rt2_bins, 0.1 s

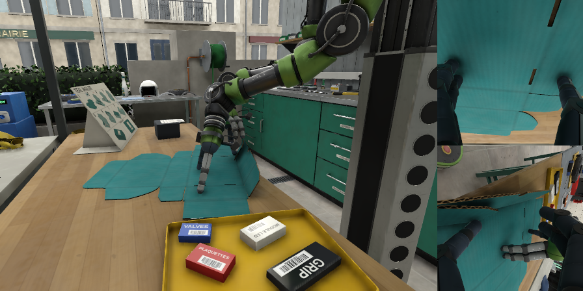R 391 -50 76, -11 78 -62, -9 61 79, 79, tips 0 -48 145, 12 47 147, -12 47 147. L 510 83 17, 26 -3 -96, 4 100 -2, 126, tips 0 76 145, 12 -76 146, -12 -74 147. Base. Camera 491 754 316, -5 -96 -29, -100 5 -2

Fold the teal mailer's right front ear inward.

0 135 124 129 128 128 115 95 128 128 128 128 128 128 128 128 128 128 128 128 128 128 128 15 128 127 128 128 129 129 128 128 128 128 128 128
